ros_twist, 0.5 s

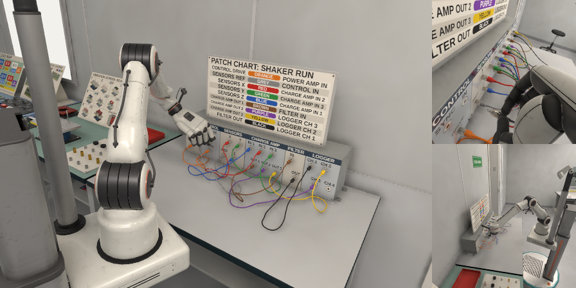R 562 410 115, 35 8 -93, 31 -95 3, 0, tips 25 53 154, 26 80 156, 10 64 88, -15 61 79, -32 60 72. Base. Camera -153 -669 705, 54 74 -41, 82 -58 3

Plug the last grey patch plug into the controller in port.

twist: {linear: {x: 0.078, y: 0.029, z: 0.002}, angular: {x: -0.04, y: 0.12, z: 0.01}}
gripper: {position: 0.000}
thumb: {thumb_x: 0.002, thumb_y: 0.011, thumb_z: -0.004}
index: {index_x: 0.001, index_y: -0.008, index_z: -0.004}
middle: {middle_x: 0.000, middle_y: 0.000, middle_z: 0.003}
ring: {ring_x: 0.000, ring_y: 0.000, ring_z: 0.000}
little: {little_x: 0.001, little_y: -0.002, little_z: 0.002}
cmd_vel: {linear: {x: 0.000, y: 0.000}, angular: {z: 0.000}}
